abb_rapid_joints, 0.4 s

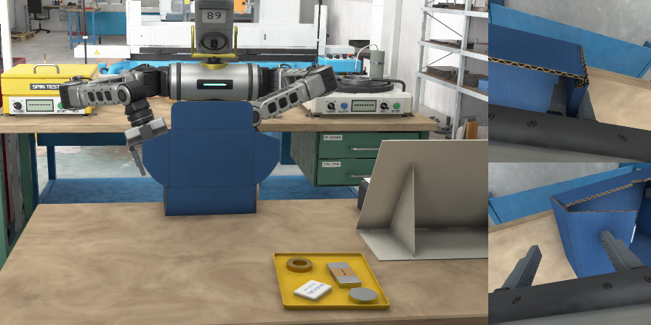R joints 86 47 -78 91 -85 77 -141, 522 -169 956, 17 35 -92, -11 93 34, 85. L joints 101 20 -112 84 -86 70 -114, 515 76 878, 14 1 -99, -5 100 0, 9. Torso joints 363. Base. Camera 2269 -108 1433, -96 9 -26, 9 100 2
T_ROB_R: MoveAbsJ [85.8,46.7,-78.1,91.1,-84.7,77.3,-140.9], vmax, fine, tool0;
T_ROB_R: g_MoveTo 85.3;
T_ROB_L: MoveAbsJ [100.6,19.9,-111.6,84.4,-85.9,70.1,-113.9], vmax, fine, tool0;
T_ROB_L: g_MoveTo 8.8;
Set_torso [363.1];
Set_base [0.0,0.0,0.0];

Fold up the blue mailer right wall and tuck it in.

T_ROB_R: MoveAbsJ [86.5,37.5,-84.1,87.9,-91.8,81.1,-132.5], vmax, fine, tool0;
T_ROB_R: g_MoveTo 55.7;
T_ROB_L: MoveAbsJ [100.5,19.9,-111.5,84.4,-85.7,70.0,-114.7], vmax, fine, tool0;
T_ROB_L: g_MoveTo 0.0;
